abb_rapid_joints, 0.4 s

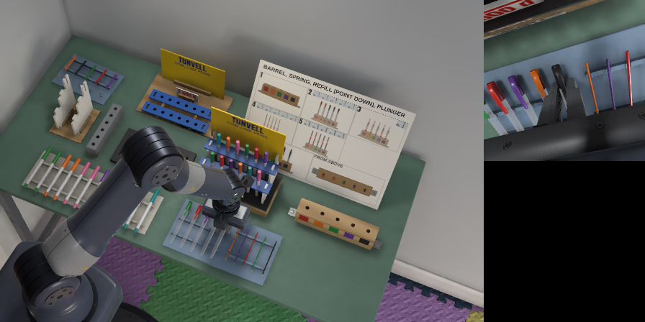R joints 34 52 91 0 36 145, 431 -247 27, 0 0 -100, 3 -100 0, 9. Torso joints 517. Base. Camera -286 -540 1689, 48 17 -86, 41 -91 4
MoveAbsJ [33.5,52.2,91.5,-0.3,36.1,145.0], vmax, fine, tool0;
g_MoveTo 8.8;
Set_torso [516.7];
Set_base [0.0,0.0,0.0];

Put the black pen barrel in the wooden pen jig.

MoveAbsJ [43.2,47.5,90.8,14.7,32.9,126.7], vmax, fine, tool0;
g_MoveTo 0.3;
Set_base [0.1,0.2,0.0];
